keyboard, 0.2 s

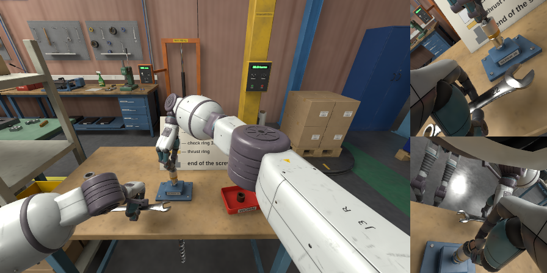R -148 426 558, -1 100 1, -41 0 -91, 6, tips 21 40 152, 24 76 154, 9 56 79. L -256 540 420, -5 100 2, 6 2 -100, 7, tips 25 -39 133, 26 -77 135, 9 -55 79. Base. Camera 592, 0 47 88, 100 0 0

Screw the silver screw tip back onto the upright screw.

R> a1 r6 x6 L> x7
